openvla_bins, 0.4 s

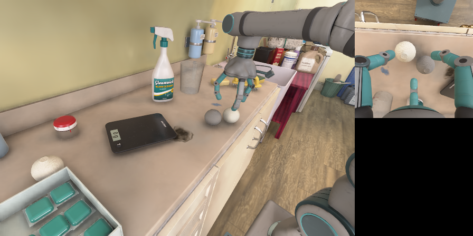R 230 -74 738, -8 84 54, -91 17 -39, 96, tips 0 -61 178, 49 28 178, -49 28 178. Camera 446, 7 -84 -55

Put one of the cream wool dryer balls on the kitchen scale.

131 129 131 128 130 129 144 128 124 129 136 133 129 120 133 129
